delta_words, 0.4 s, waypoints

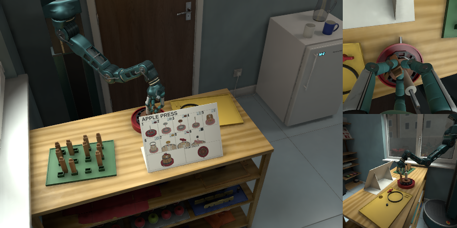R -107 1196 1418, -15 97 -19, -92 -7 37, 11, tips 0 -14 153, 10 6 151, -14 8 153. Base. Camera 1344, 0 65 76, 100 1 0

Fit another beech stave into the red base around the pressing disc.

R down 4 tipaway 2 tipleft 1 close 11t500503498i500500500m503497498 B500500500
